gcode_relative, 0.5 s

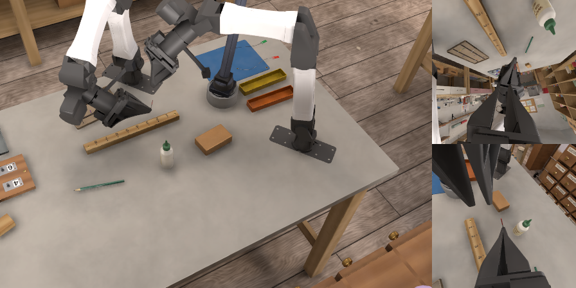R 267 -117 148, -26 76 -59, 76 54 37, 0. L 220 -116 211, 55 -52 -65, 82 47 32, 18. Camera 1038 384 1178, -57 -21 -79, -42 91 6

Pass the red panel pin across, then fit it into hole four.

T1 G91 G1 X0.0 Y0.0 Z0.0 A0.0 B0.0 C0.0 S0.0
T2 G91 G1 X21.1 Y13.4 Z-30.8 A-0.9 B-0.7 C2.1 S17.7
